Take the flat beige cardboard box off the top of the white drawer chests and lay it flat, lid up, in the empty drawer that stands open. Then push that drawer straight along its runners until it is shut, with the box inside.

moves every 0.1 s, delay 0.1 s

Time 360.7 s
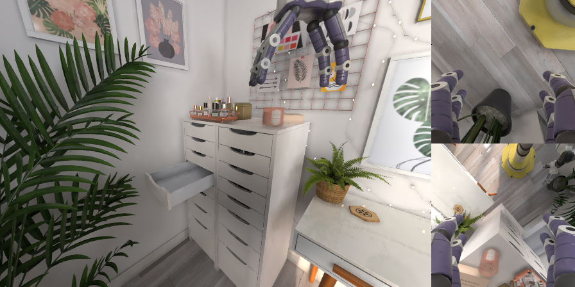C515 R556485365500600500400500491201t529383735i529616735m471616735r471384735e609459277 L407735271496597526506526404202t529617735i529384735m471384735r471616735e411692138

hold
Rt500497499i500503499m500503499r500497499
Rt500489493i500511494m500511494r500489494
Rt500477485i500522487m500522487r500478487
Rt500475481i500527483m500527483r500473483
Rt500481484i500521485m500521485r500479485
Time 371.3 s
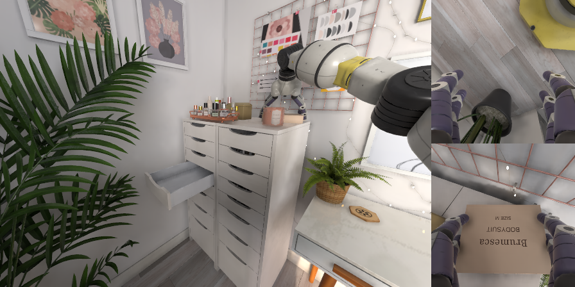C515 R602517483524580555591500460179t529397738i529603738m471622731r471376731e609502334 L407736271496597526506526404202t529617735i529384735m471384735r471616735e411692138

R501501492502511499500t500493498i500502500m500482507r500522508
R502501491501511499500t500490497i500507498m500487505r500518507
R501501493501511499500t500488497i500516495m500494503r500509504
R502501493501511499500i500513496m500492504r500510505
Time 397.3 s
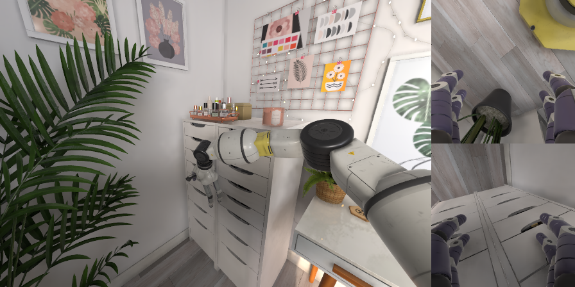C515 R481634455498590544445462574191t529392734i529608735m471606735r471392735e578533353 L407736271496597526506526404202t529617735i529384735m471384735r471616735e411692138

R484495484m500505498
R478493476500502501500m500500499
R474489469501501501500m500498501 L500500500
R473486465501500501500
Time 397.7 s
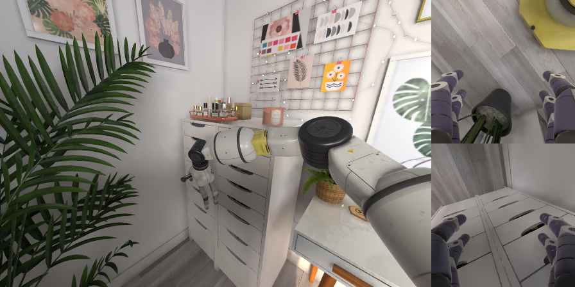C515 R475632448498590545448461576191t529392734i529608735m471610733r471392735e575531352 L407736271496597526506526404202t529617735i529384735m471384735r471616735e411692138

R476485466501500501500m500498501
R481487472500500501500e494483491
R487491479
R492493486499499501500
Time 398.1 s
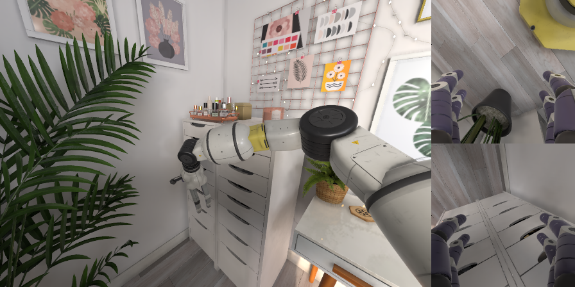C515 R466626435497588547449458575191t529392734i529608735m471608735r471392735e572523348 L407736271496597526506526404202t529617735i529384735m471384735r471616735e411692138

R496497493
R500499499499500500500
hold
hold
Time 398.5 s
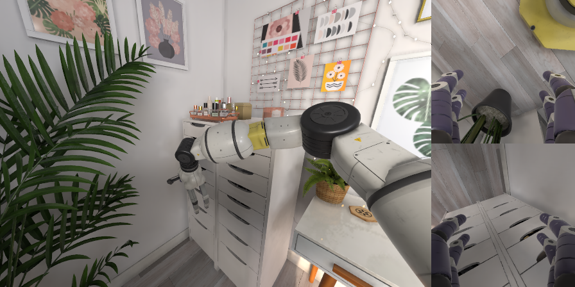C515 R465625433496589546449458575191t529392734i529608735m471608735r471392735e572521347 L407735271496597526506526404202t529617735i529384735m471384735r471616735e411692138

R500501500
hold
hold
hold
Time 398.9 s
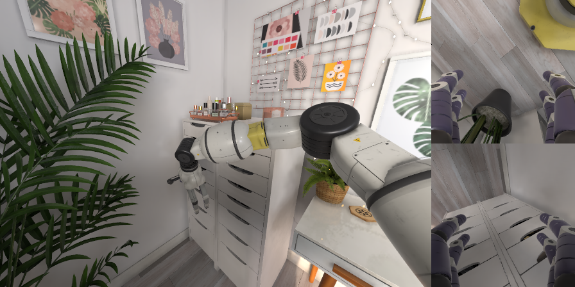C515 R464625433496589546449459575191t529392734i529608735m471608735r471392735e572521347 L407735271496597526506526404202t529617735i529384735m471384735r471616735e411692138

hold
hold
hold
hold
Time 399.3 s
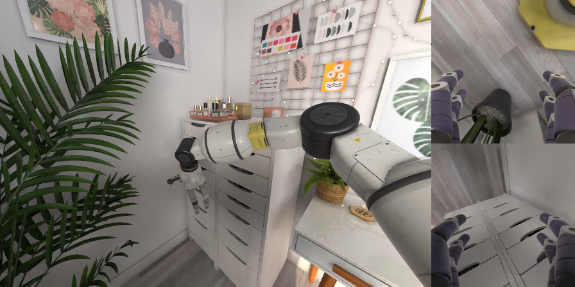C515 R464625433496589546449459575191t529392734i529608735m471608735r471392735e572521347 L407735271496597526506526404202t529617735i529384735m471384735r471616735e411692138

hold
hold
hold
hold
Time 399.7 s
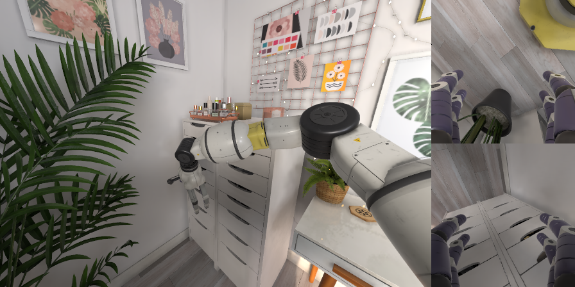C515 R464625433496589546449459575191t529392734i529608735m471608735r471392735e572521347 L407735271496597526506526404202t529617735i529384735m471384735r471616735e411692138

done
